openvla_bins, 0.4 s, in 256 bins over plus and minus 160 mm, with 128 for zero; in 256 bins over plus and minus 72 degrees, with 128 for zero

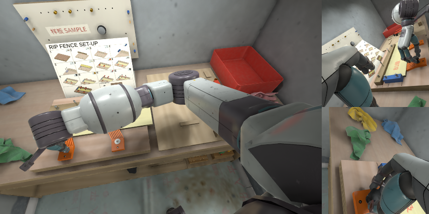R -409 166 580, 0 61 79, -88 -37 29, 21, tips 21 38 153, 34 80 154, 8 79 153. L -710 94 443, 26 37 89, -71 70 -9, 119, tips 21 14 152, 30 -130 154, 6 -130 154. Base. Head -27 54. Camera 654, 0 -59 -81

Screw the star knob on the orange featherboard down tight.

128 128 127 129 171 186 19 125 108 135 130 138 131 128 137 131 128 128 128 128 128 128 255 128 128 128 128 128 128 128 128 128 128 128 128 128 128
